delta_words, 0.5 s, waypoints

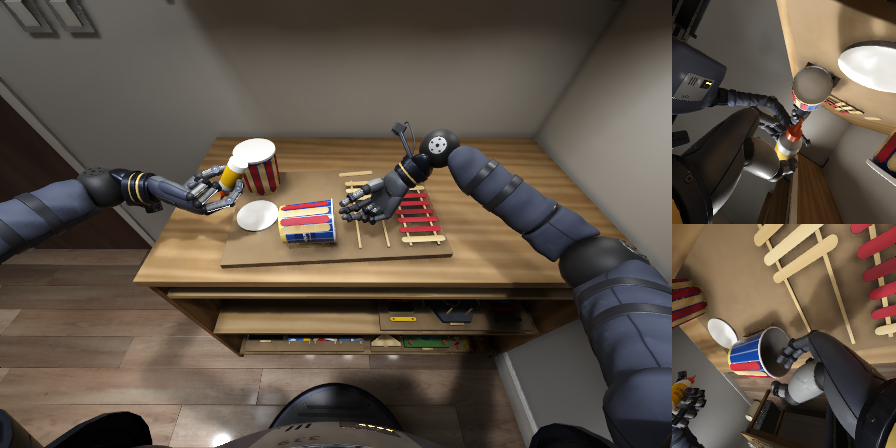R 22 398 380, -91 13 -38, 6 98 21, 28, tips 15 25 124, 24 69 125, 6 68 125, -10 40 66, -21 39 60. L -216 329 399, 77 -15 62, -63 -38 68, 29, tips 15 -23 125, 24 -67 125, 6 -69 126, -10 -43 55, -22 -42 50. Base. Head 1 50. Camera 522, 0 77 64, 100 0 0

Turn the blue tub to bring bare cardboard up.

R left 39 down 2 near 3 tipleft 1 close 2t500502500i500498500m500498500r500500500l500500500 L right 0 close 15t500490498i499505499m500505499r500500500l500500500 E499500
